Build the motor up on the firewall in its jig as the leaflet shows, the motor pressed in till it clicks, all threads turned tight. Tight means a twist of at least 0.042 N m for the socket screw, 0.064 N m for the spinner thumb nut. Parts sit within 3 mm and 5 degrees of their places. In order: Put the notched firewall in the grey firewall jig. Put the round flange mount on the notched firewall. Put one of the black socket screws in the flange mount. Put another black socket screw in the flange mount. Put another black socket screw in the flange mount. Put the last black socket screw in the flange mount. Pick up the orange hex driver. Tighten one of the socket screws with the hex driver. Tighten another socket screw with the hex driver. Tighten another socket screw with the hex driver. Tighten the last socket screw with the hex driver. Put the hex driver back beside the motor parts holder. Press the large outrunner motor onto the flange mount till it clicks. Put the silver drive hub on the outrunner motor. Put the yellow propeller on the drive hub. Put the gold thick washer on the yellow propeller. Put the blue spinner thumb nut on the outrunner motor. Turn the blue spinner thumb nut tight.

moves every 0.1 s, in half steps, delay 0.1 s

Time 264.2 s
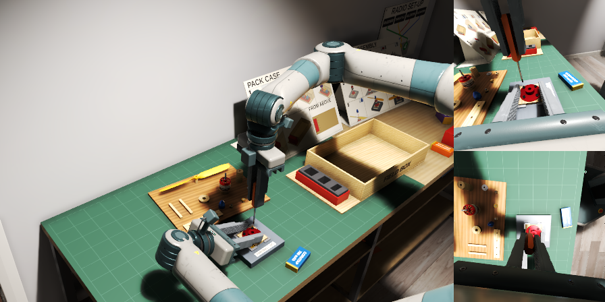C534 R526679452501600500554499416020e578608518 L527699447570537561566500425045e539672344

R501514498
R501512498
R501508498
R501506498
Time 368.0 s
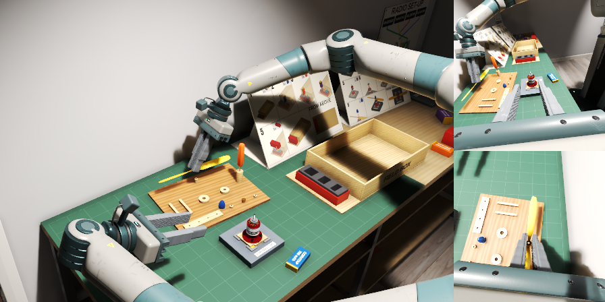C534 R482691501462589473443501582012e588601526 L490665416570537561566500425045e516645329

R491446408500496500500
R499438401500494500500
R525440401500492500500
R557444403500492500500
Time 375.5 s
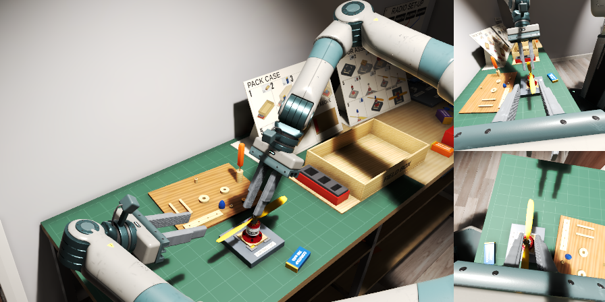C534 R523680447467591474438500579026e590583527 L490665416570537561566500425045e515645329

R497508573514546483500
R498510575511546483500e494492494
R499512574509546487500
R496512574508546488500
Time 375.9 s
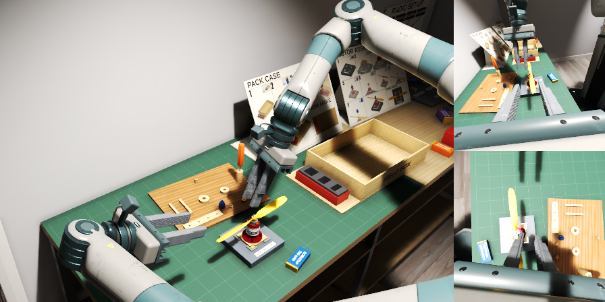C534 R523682458471595487459500591026e590582527 L490665416570537561566500425045e515645329

R496514572506546494500
R494516570504546498500
R495520569503546502500
R495522566503546507500e517518514
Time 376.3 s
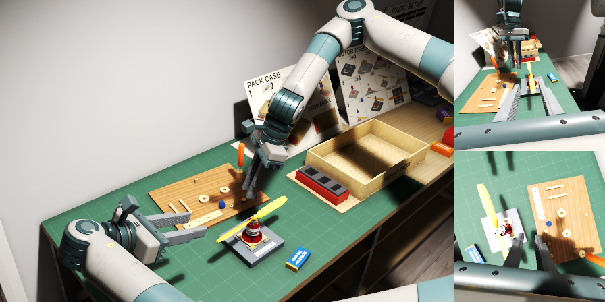C534 R522684470472596497485498599026e593583529 L490665416570537561566500425045e515645329

R493526565502546511500
R492530562504546515500
R491534557504546519500
R493536550504546522500
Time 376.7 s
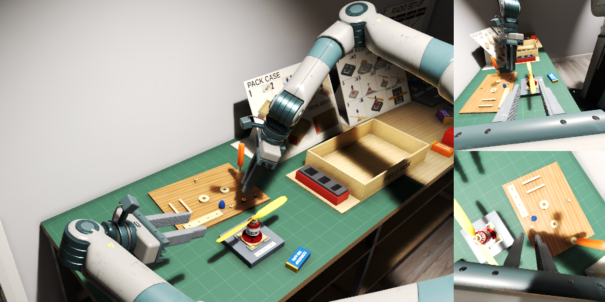C534 R521688479468595505506497600026e596588531 L490665416570537561566500425045e516645329

R492534541508546524500
R495530530508542524500e490552493
R496528517507532519500
R498526506
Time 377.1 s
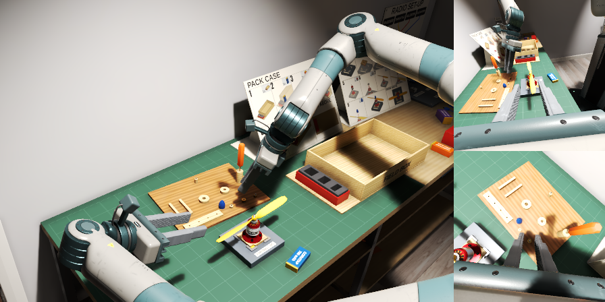C534 R520694486459590517530496595026e596596532 L490665416570537561566500425045e515645329

R502522501
R503516499
hold
R501504498
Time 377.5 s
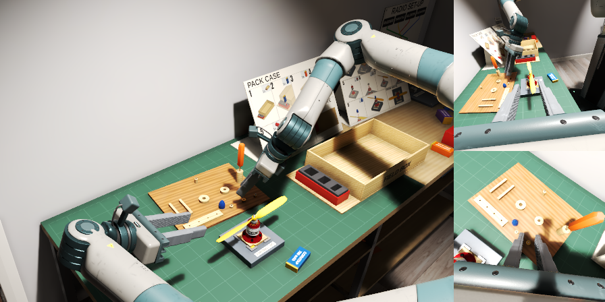C534 R520698486457588520536496593026e596598531 L490665416570537561566500425045e515645329

hold
hold
hold
hold
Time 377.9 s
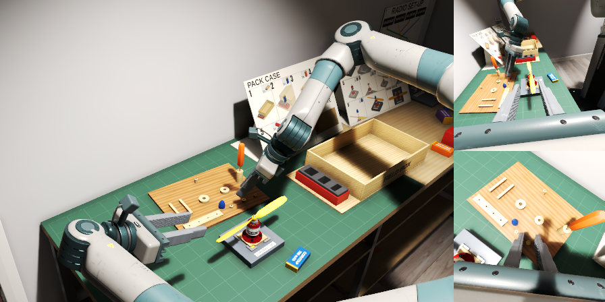C534 R519698486457588520536496593026e596599531 L490665416570537561566500425045e515645329

R502510501501500503500
R502522501499500504500
R502528504498500506500
R502526501497500505500
R500520500497500505500
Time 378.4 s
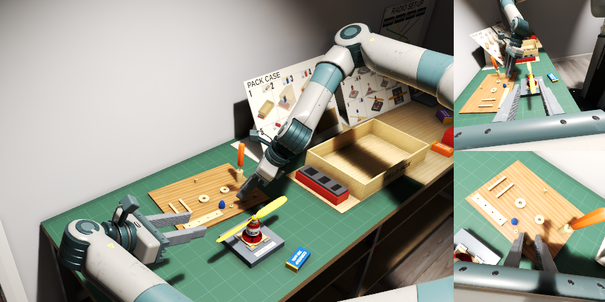C534 R519701487455587520536497593026e597602531 L490665416570537561566500425045e515645329

R501514498498500506500
R501510498498500506500
R501506498
hold
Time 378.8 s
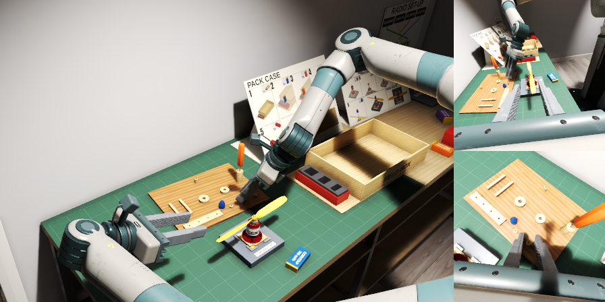C534 R519704487453586519536499593026e598605532 L490665416570537561566500425045e515645329

hold
hold
R501498498500500500474
hold
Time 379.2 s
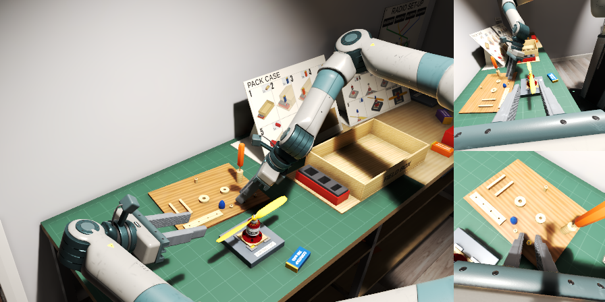C534 R519704487453586518536500593020e598605532 L490665416570537561566500425045e515645329

hold
hold
hold
R501494498
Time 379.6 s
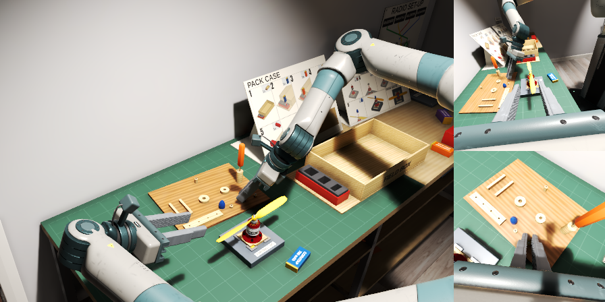C534 R519704487453586518536500593011e598605532 L490665416570537561566500425045e515645329

R501490498e496488499
R501484498
R503476499
R503466499
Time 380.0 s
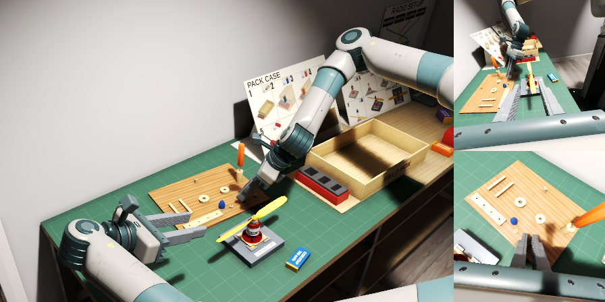C534 R519702487453586518536500593011e598603532 L490665416570537561566500425045e515645329

R503460499
R501466498
hold
hold
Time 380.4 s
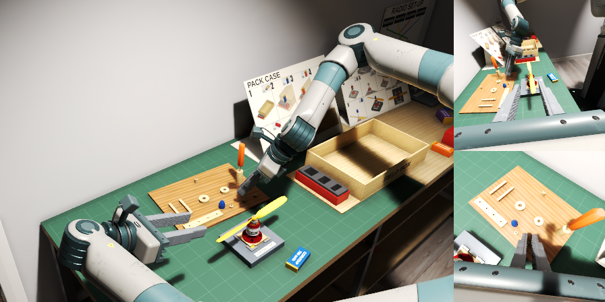C534 R519698487453586518536500593011e599600533 L490665416570537561566500425045e515645329

hold
R501496498
hold
hold
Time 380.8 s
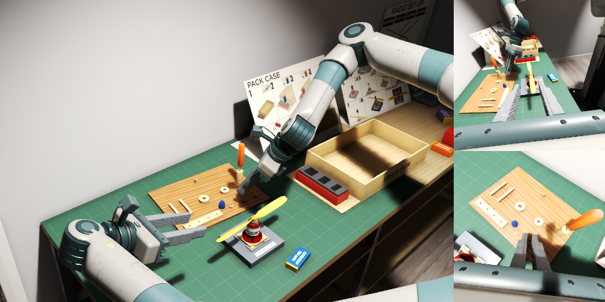C534 R519697487453586518536500593011e599600533 L490665416570537561566500425045e515645329

hold
R504492486500486500500
R506486473500470500500e508482506
R508478455500456500500e510474507
